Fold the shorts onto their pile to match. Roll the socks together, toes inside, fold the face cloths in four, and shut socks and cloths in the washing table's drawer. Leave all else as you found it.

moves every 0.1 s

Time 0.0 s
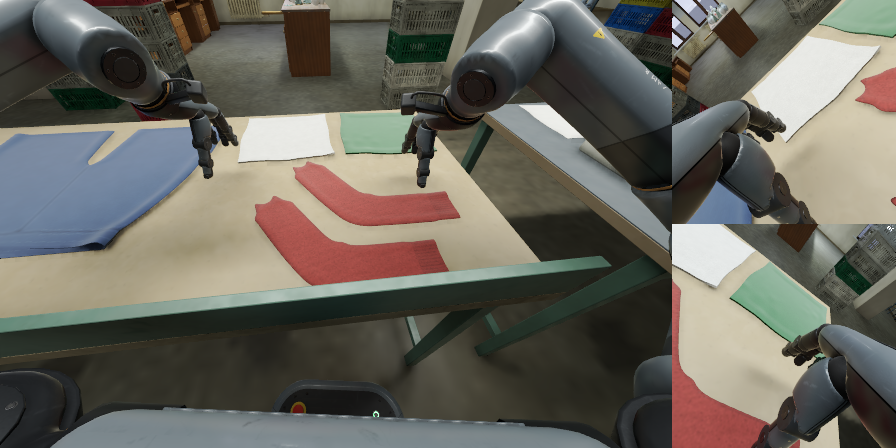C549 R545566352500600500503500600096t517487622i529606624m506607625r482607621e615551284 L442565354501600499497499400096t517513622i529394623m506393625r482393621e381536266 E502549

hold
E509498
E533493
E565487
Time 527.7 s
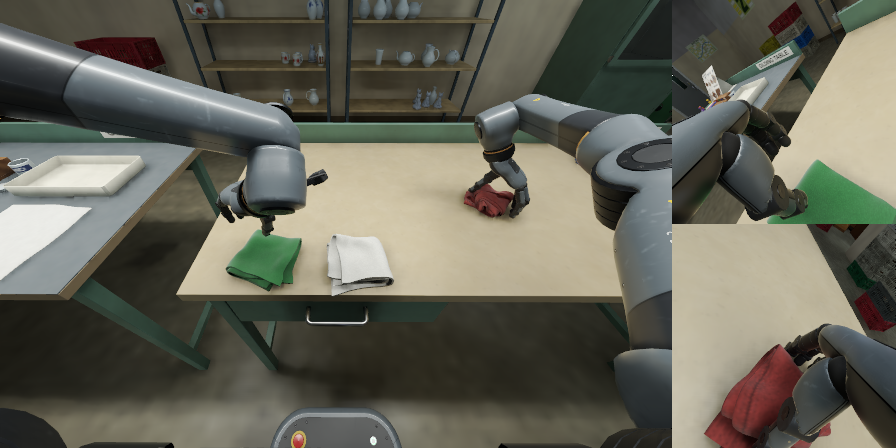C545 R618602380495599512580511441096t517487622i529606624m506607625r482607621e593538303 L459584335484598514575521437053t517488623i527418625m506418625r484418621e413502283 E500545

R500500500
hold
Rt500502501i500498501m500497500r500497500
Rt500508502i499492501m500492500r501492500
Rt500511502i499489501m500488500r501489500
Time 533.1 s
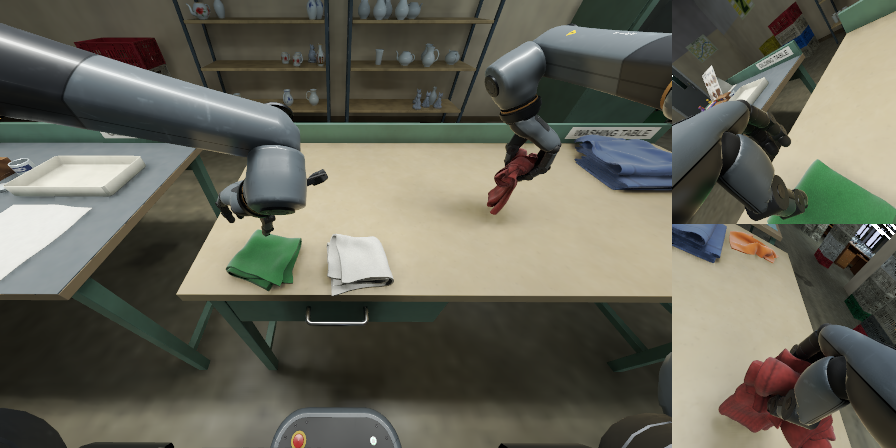C545 R613572371504600507588500452013t517531624i525562625m506560625r487555621e598518292 L459584335484598514575521437053t517488623i527418625m506418625r484418621e413502283 E500545

hold
Rt499504499i500498499
hold
Rt499503499
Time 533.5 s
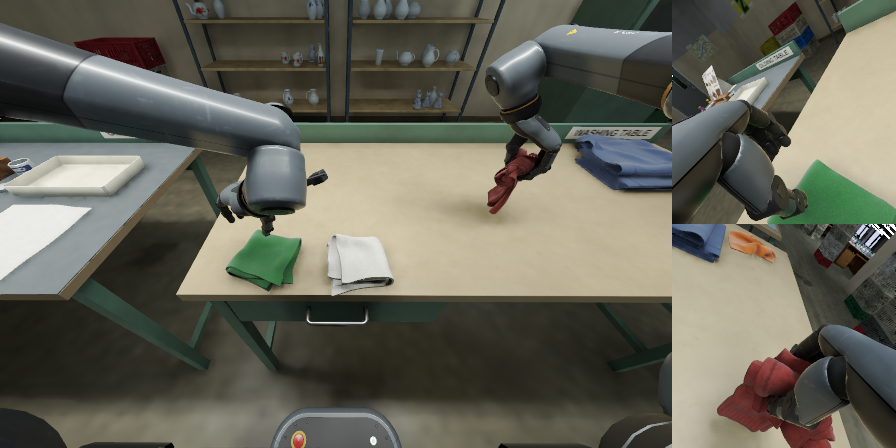C545 R613572371504600506588500452014t517531624i525562625m506560625r487555621e598518292 L459584335484598514575521437053t517488623i527418625m506418625r484418621e413502283 E500545

hold
Rm500499500
hold
hold
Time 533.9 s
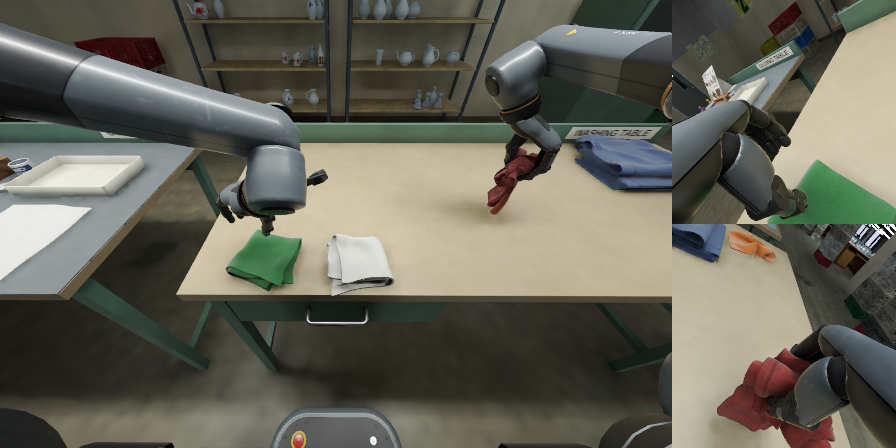C545 R613572371504600506588500452015t517530624i525562625m506561625r487555621e598518292 L459584335484598514575521437053t517488623i527418625m506418625r484418621e413502283 E500545

hold
Ri500498500 B498500500
B491500500
R500499499500499500500 B480500500
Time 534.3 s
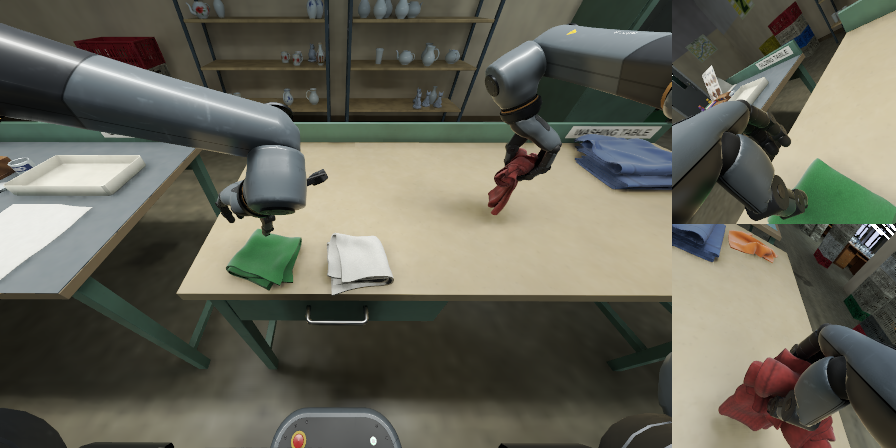C545 R613573370504600506588500452015t517530624i525562625m506561625r487555621e598518291 L459584335484598513575521437053t517488623i527418625m506418625r484418621e413502282 E500545

B469500500
B460500500
B451500500
B444500501
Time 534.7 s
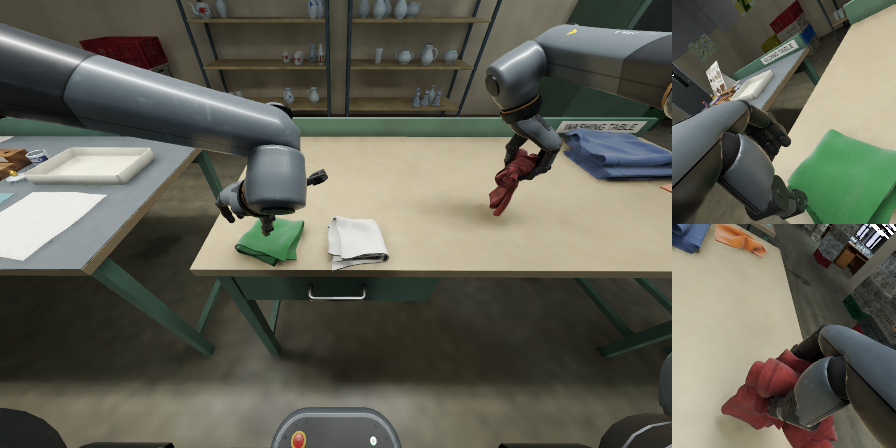C545 R613572370503600506588500453015t517530624i525562625m506561625r487555621e598518292 L459584335484598513575521437053t517488623i527418625m506418625r484418621e413502283 E500545

B439500501
B436500501
B434500501
B435500500
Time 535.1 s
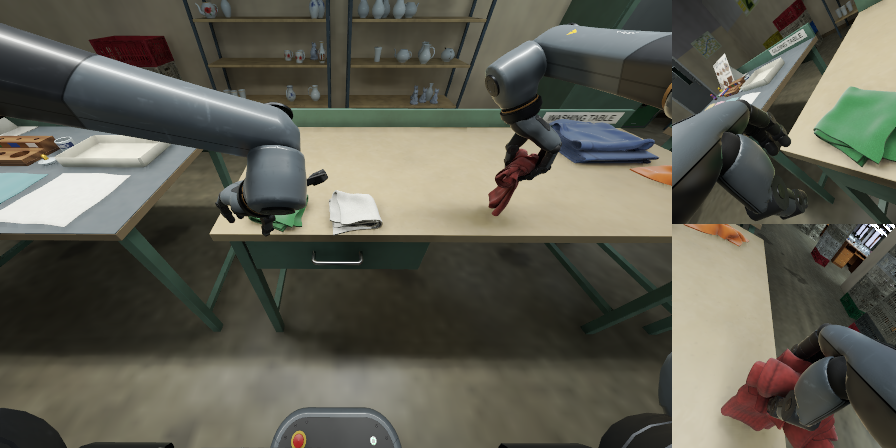C545 R613572371504600506588500453015t517530624i525562625m506561625r487555621e598518292 L459584335484598514575521437053t517488623i527418625m506418625r484418621e413502283 E500545

B437500500
B442500500
B448500501
B455500501
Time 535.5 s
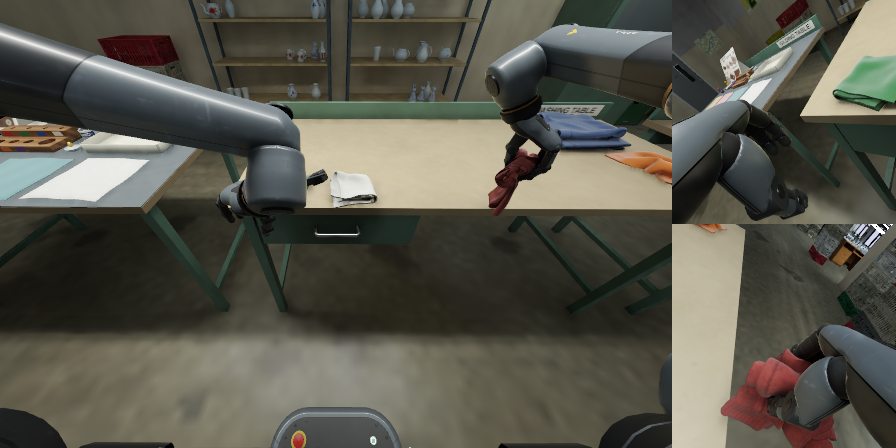C545 R613572371503600506588500453015t517530624i525562625m506561625r487555621e598518293 L459584335484598514575521437053t517488623i527418625m506418625r484418621e413502284 E500545

B464500500
B475500500
B486500500
hold
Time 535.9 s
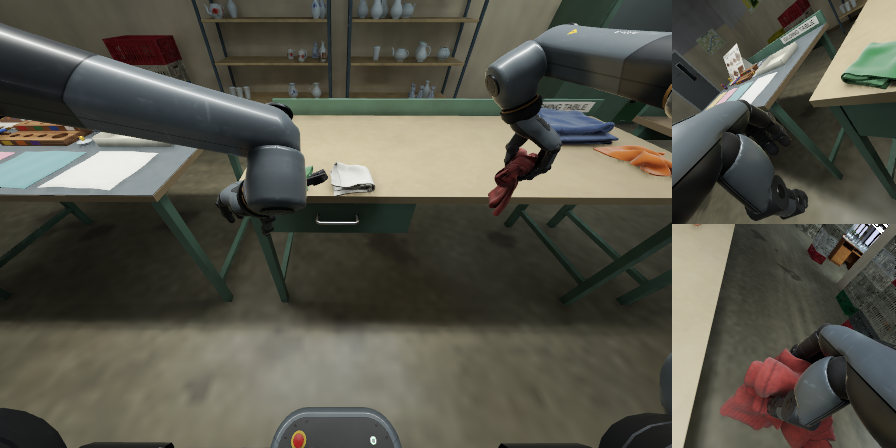C545 R613572371503600507588500453015t517530624i525562625m506561625r487555621e598518293 L459584335484598514575521437053t517488623i527418625m506418625r484418621e413502284 E500545

hold
hold
hold
hold
